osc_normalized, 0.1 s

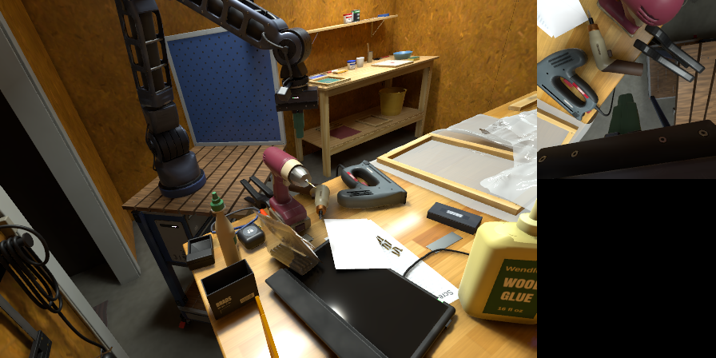R 264 487 1118, 0 0 -100, 9 -100 0, 0. Camera 979 650 1396, -81 -32 -49, -29 95 -14

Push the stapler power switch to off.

[-0.110, 0.132, -0.049, -0.002, 0.001, 0.007, 0.99]
